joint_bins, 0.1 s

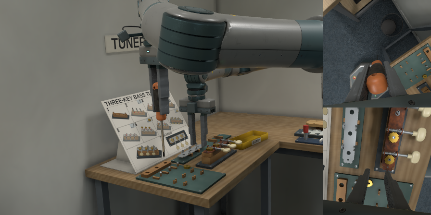R joints 79 20 -89 103 -102 90 1, 555 -26 93, 0 0 -100, -99 14 0, 35. L joints 97 63 -79 118 101 -103 111, 502 350 300, -1 -1 -100, 80 -59 0, 33. Torso joints 788. Base. Camera 66 1153 475, 47 -86 -19, -88 -46 -6

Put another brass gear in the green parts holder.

129 136 126 137 128 127 129 69 128 128 128 128 128 128 128 46 128 128 128 128
